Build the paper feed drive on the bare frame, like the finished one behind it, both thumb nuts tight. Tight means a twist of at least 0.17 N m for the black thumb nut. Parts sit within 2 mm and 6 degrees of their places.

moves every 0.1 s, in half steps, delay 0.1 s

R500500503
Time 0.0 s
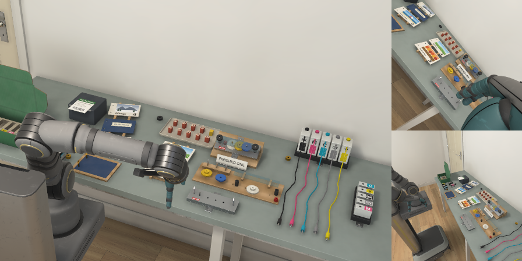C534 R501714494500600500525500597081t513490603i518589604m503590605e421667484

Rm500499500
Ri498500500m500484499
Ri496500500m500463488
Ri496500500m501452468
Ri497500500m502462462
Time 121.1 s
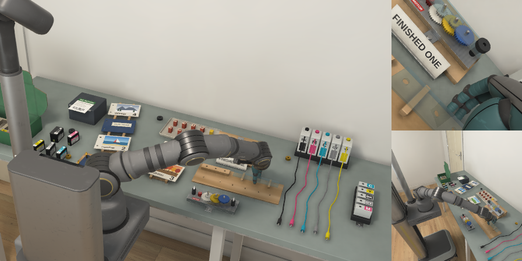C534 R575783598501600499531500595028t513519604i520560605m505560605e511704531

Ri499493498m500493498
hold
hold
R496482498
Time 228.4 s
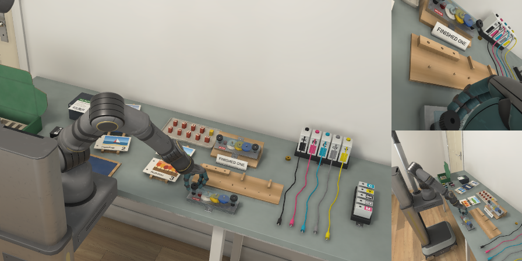C534 R518777574499600499585501553029t513518604i520560605m505559604e455674524

R507494505502456499500
R504494502502458499500m501502501
R501498502500440500500
R501500502500410500500
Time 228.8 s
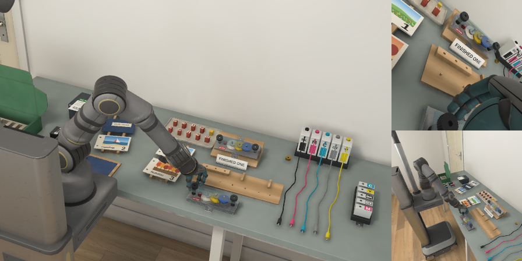C534 R518776574500600500563500578029t513518604i520560605m506560605e455670537

R501502502498386501500
R499502498498376501500
R497500497498372501500
R497500500498372501500
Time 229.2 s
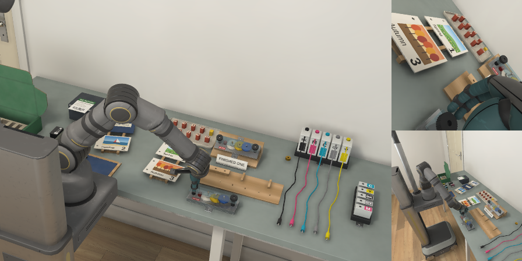C534 R519776574500600500494500600030t513518604i520560605m506561605e465678537

R497500500498372501500
R498500501498372501500
R500500500498400501500
R500500500500444500500
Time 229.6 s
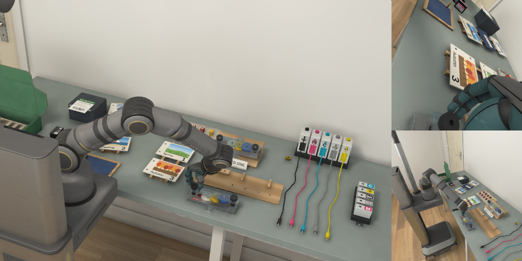C534 R518776574501600499426501568030t513518604i520560605m506561605e475689541

R500500500500480500500
hold
hold
Rt500501500m500499500
R498498501500502500500t500505500i500495500m500495500
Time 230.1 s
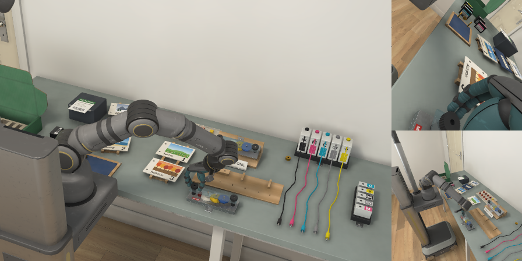C534 R519776574501600500421501561029t513518604i520560605m506560605e476690542

R498498501500504500500
Rt500505500i500495500m500495500
R500498503500504500500t500504500i500495500m500494500
R500498503500504500500t500504500i501500500m499500500
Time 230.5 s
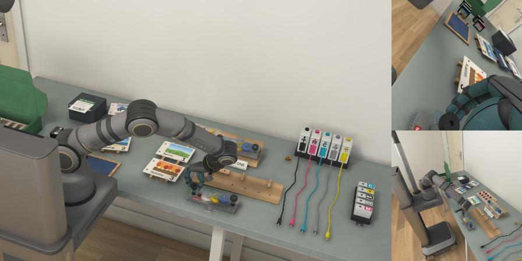C534 R518776574501600500422501562020t513523605i520556606m506556606e476689542

R500498503500512500500t500504499i500498499m499498499
R498500501500548500500t501511497i499494498m499495497
R498500501500588500500t501517494i498490497m500491496
R498500501500616500500t502518494
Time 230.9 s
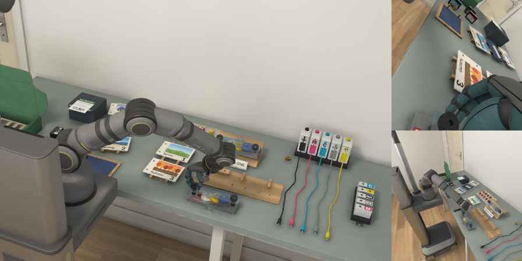C534 R518776574501600499440501580017t512524604i520554605m505554604e473686540

R498498501500626500500t503519493i499491497m500492497
R500498503501628502500
R500498503501628502500
R500498503500628500500
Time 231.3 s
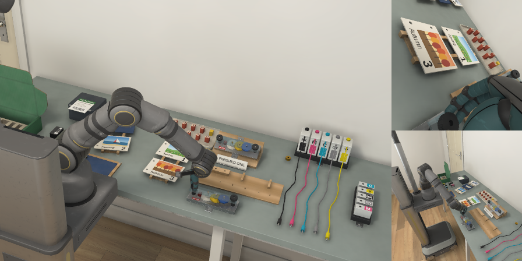C534 R518776574500600500515500599016t512524604i521553605m505553604e462675537

R500498503500624500500
R498498501500600500500
R500498503500570500500
R497502503498550501500
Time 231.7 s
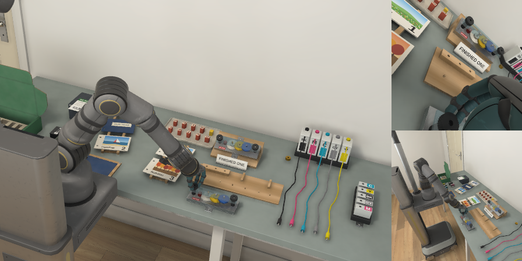C534 R518776574499600500568500573016t512524604i521553605m505553604e455670537

R497502503498544501500e498516434
R498500501498544501500t505519494i498491498
R501496502502552499500
R503498503500578497500
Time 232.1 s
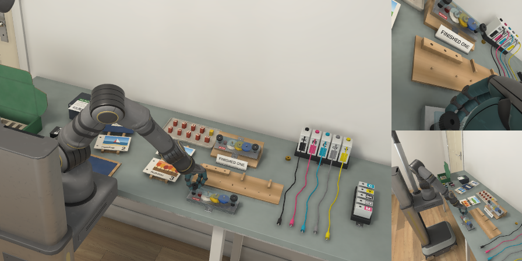C534 R518776574498600499588502547016t512526604i521555605m505554605e454672526

R504498505500604497500
R502498506500622497500t503517494i498488496e542520530
R501498504499626498500
R503500503500628500500e561532556
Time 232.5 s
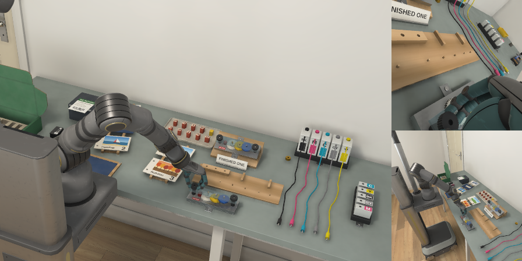C534 R518776574499600501598501479016t513525604i521554605m505553604e461676528

R503500503500628500500
R503500503499630498500e564550557
R503498503497628500500t504519494i498491497m500494498
R503500503498628501500
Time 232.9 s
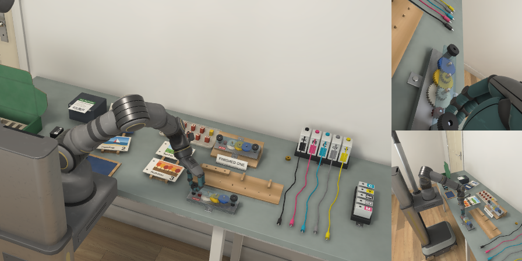C534 R518776574500600501554501416016t513524604i521553605m505552604e471684538

R503500503500628500500
R503500503499630498500e542560536
R503500503499630498500
R503500500500628500500
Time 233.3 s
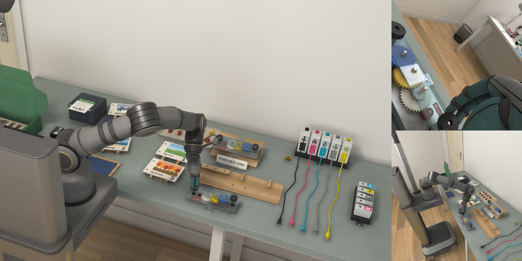C534 R518776574500600501477501403016t513524604i520554605m506553605e479694545

R503500500500614500500
R503500500498576501500
hold
hold
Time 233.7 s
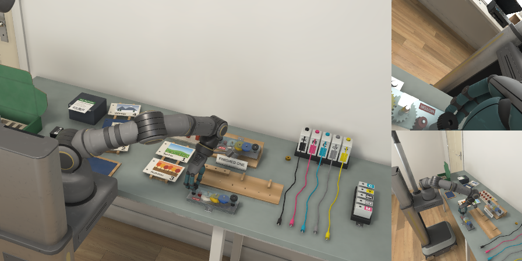C534 R518776575500600500431500428016t514524604i520554605m506553605e482700546

hold
R502500499500498497500t503517494i498491497m499495498
R503500497t501508498i499496499m500497499
R503500497500496500500t500499500i500501500m501500500
